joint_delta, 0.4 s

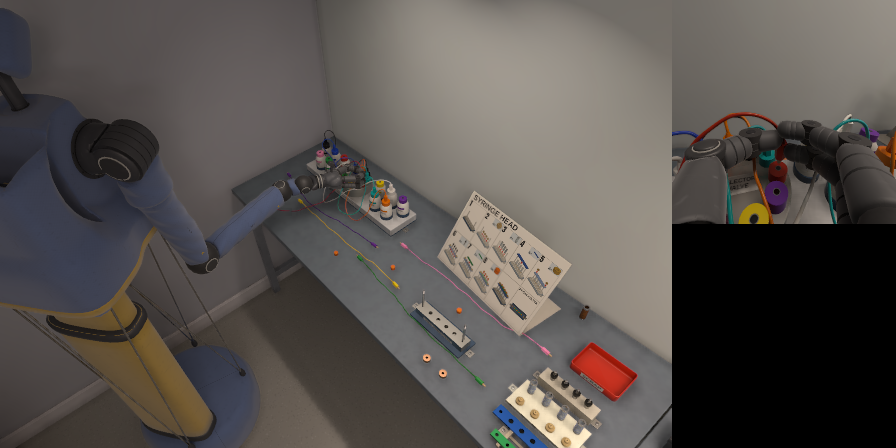R joints 8 -3 25 90 34 -8 78, 754 -703 151, 53 -84 -12, -84 -54 6, 0, tips 0 -13 161, 15 2 158, -15 11 161. Torso joints 927. Base. Camera -764 -1083 1402, 67 24 -70, 23 -97 -10

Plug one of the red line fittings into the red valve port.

R500500500500500500500501t500524481i500487491m500479488 B500500500
